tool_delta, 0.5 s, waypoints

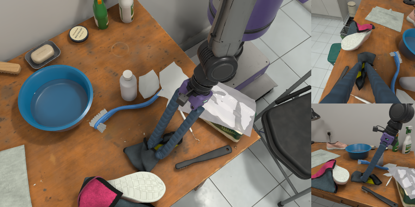R 46 1119 372, -33 91 -27, -63 0 77, 10. Camera 1153, 3 90 43, 100 -3 0

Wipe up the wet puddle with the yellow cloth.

R488514478500500499495
